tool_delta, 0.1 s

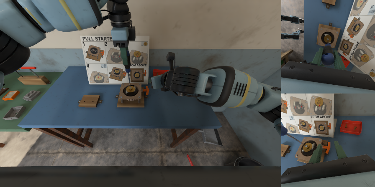R 71 317 360, -28 62 74, 94 0 35, 40. L -63 210 370, 1 100 1, 2 -1 100, 33. Base. Head 0 50. Camera 473, 0 76 64, 100 0 0

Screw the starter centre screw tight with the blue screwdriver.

R500500500 L500498500501500442491 B500500500
